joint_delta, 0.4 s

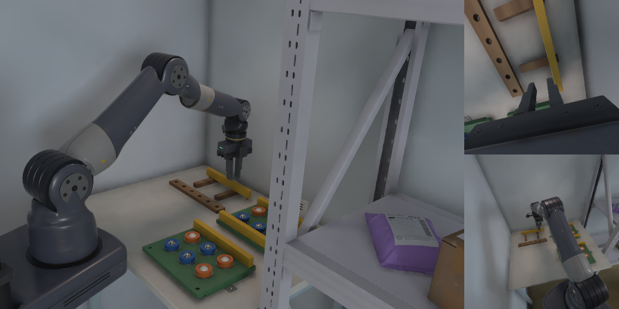R joints 8 63 48 0 69 -78, 670 -81 890, 0 0 -100, 94 -33 0, 23. Torso joints 515. Base. Camera -501 -753 1481, 81 47 -36, 52 -85 5

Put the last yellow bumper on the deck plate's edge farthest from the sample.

R479576370501550521500 B500500500
